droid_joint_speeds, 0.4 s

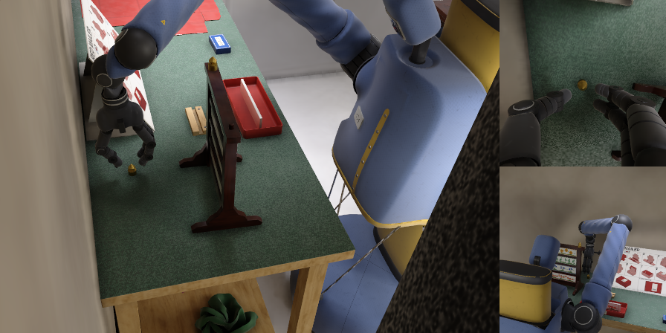R joints 132 7 -130 83 -65 50 -22, 819 6 63, -9 0 -100, -100 -4 9, 39, tips 0 -32 177, 15 31 178, -15 30 178. Torso joints 320. Base. Camera 830 1099 1010, -22 -71 -67, -97 24 6

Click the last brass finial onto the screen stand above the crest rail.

[-0.06, 0.02, 0.02, 0.04, 0.03, -0.08, 0.05, 0.81, 0.000, 0.014, 0.000, 0.000, -0.012, 0.000, 0.000, -0.013, 0.000, 0.000, 0.000, 0.000, 0.000]
